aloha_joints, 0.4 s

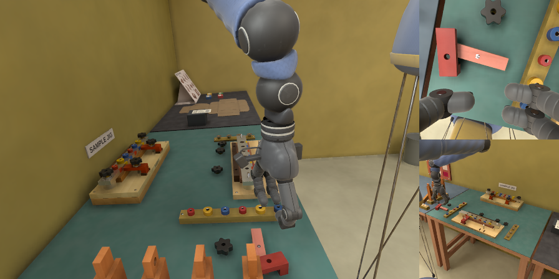R joints 87 -1 -116 112 -70 -12 -88, 481 155 87, 1 -4 -100, 35 -94 4, 33, tips 0 -29 159, 15 27 160, -15 27 160. Torso joints 874. Camera 511 585 426, 21 -91 -36, -98 -19 -9
[1.519, -0.020, -2.018, 1.953, -1.214, -0.214, -1.544, 0.22, 0.000, -0.029, 0.159, 0.015, 0.027, 0.160, -0.015, 0.027, 0.160, 0.874]

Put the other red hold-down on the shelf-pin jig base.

[1.502, -0.084, -2.023, 1.881, -1.203, -0.210, -1.569, 0.21, 0.000, -0.028, 0.158, 0.015, 0.026, 0.160, -0.015, 0.027, 0.160, 0.877]
